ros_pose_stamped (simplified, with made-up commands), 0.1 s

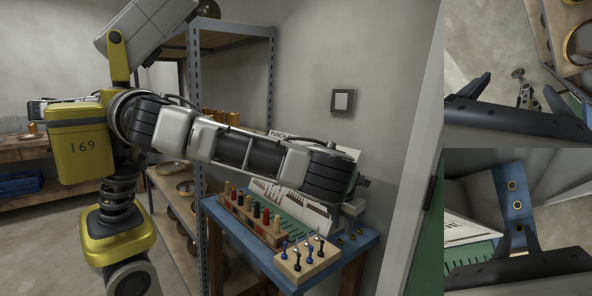R 552 -345 53, 25 -1 -97, -6 -100 0, 28. L 120 470 144, 0 0 -100, 78 -63 0, 110. Base. Camera -79 -628 482, 54 80 -28, 83 -56 -2
right_pose: {position: {x: 0.5517, y: -0.3449, z: 0.0528}, orientation: {x: 0.991, y: -0.029, z: 0.128, w: 0.004}}
right_gripper: {position: 0.0276}
left_pose: {position: {x: 0.1196, y: 0.4704, z: 0.1440}, orientation: {x: -0.901, y: -0.433, z: 0.001, w: 0.002}}
left_gripper: {position: 0.1100}
base: {forward: 0.0000, left: 0.0000, turn_left: 0.000}

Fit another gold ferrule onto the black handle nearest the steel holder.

right_pose: {position: {x: 0.5517, y: -0.3442, z: 0.0451}, orientation: {x: 0.991, y: -0.028, z: 0.129, w: 0.005}}
left_pose: {position: {x: 0.1196, y: 0.4706, z: 0.1438}, orientation: {x: -0.901, y: -0.433, z: 0.001, w: 0.002}}
base: {forward: -0.0001, left: 0.0000, turn_left: 0.000}
